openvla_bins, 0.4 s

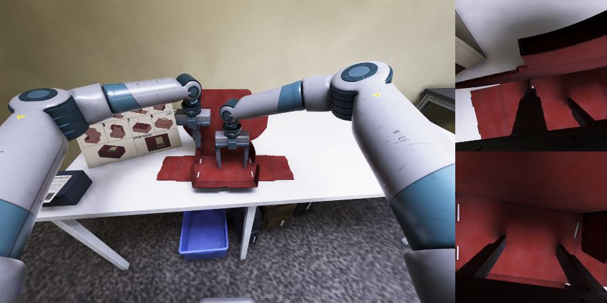R 20 57 733, 2 76 65, 100 -2 0, 100. L -130 -33 730, 0 69 73, 100 2 -1, 0. Base. Head -1 41. Camera 544, 0 -76 -65

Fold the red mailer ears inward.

131 112 102 127 93 98 188 128 131 126 128 128 128 0 128 128 128 128 128
